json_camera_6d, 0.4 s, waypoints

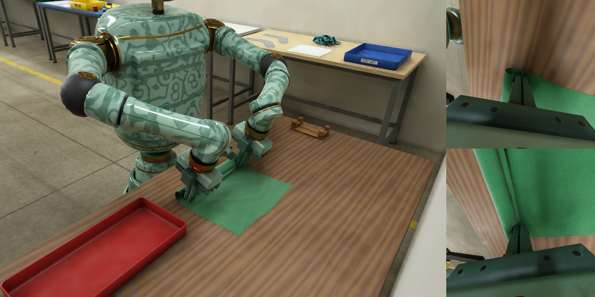R -87 123 891, -29 71 64, 72 60 -34, 2. L 54 43 1040, -29 70 65, 72 61 -34, 2. Base. Camera 571, 2 -87 -50
{"right": {"position": [-0.087, 0.123, 0.891], "rotation": [0.633, -0.365, 0.683, 0.719, 0.603, -0.344], "gripper": 0.002}, "left": {"position": [0.054, 0.043, 1.040], "rotation": [0.637, -0.366, 0.678, 0.716, 0.607, -0.345], "gripper": 0.002}, "base": [0.000, 0.000, 0.000]}

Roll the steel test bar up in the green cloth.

{"right": {"position": [-0.083, 0.111, 0.874], "rotation": [0.634, -0.364, 0.683, 0.729, 0.576, -0.369], "gripper": 0.018}, "left": {"position": [0.064, 0.026, 1.029], "rotation": [0.638, -0.365, 0.678, 0.726, 0.579, -0.371], "gripper": 0.018}, "base": [0.000, 0.000, 0.000]}
